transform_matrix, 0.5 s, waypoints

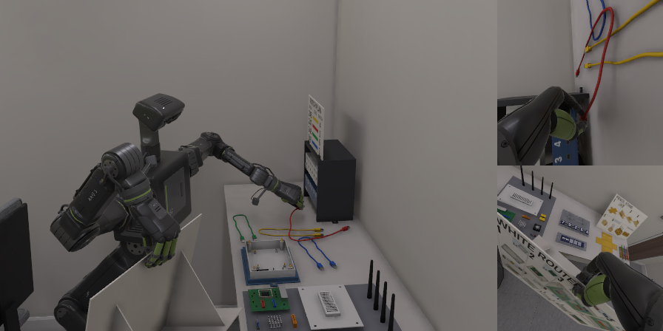R 320 -590 374, -27 1 -96, 96 0 -27, 0, tips 15 36 124, 20 49 125, 5 48 123, -12 46 121, -28 48 109. L 427 493 54, 30 62 -72, -92 40 -3, 0, tips 13 -37 123, 18 -59 125, 7 -45 63, -10 -43 56, -22 -42 51. Base. Camera 789 -1472 905, -27 91 -32, 96 28 -2
right matrix: 0.003 0.962 -0.273 0.320 1.000 -0.001 0.008 -0.590 0.007 -0.273 -0.962 0.374; gripper: 0.000; thumb: 0.015 0.036 0.124; index: 0.020 0.049 0.125; middle: 0.005 0.048 0.123; ring: -0.012 0.046 0.121; little: -0.028 0.048 0.109
left matrix: -0.266 -0.917 0.297 0.427 -0.672 0.397 0.625 0.493 -0.691 -0.033 -0.722 0.054; gripper: 0.000; thumb: 0.013 -0.037 0.123; index: 0.018 -0.059 0.125; middle: 0.007 -0.045 0.063; ring: -0.010 -0.043 0.056; little: -0.022 -0.042 0.051
base: 0.000 0.000 0.000

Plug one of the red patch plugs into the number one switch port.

right matrix: 0.003 0.962 -0.274 0.319 1.000 -0.001 0.007 -0.590 0.007 -0.274 -0.962 0.375; thumb: 0.013 0.060 0.113; index: 0.019 0.030 0.116; middle: 0.005 0.045 0.122; ring: -0.012 0.044 0.120
left matrix: -0.409 -0.791 0.454 0.371 -0.594 0.609 0.526 0.553 -0.692 -0.054 -0.720 0.057; thumb: 0.019 -0.052 0.118; index: 0.018 -0.043 0.119; middle: 0.006 -0.045 0.063; ring: -0.010 -0.043 0.055
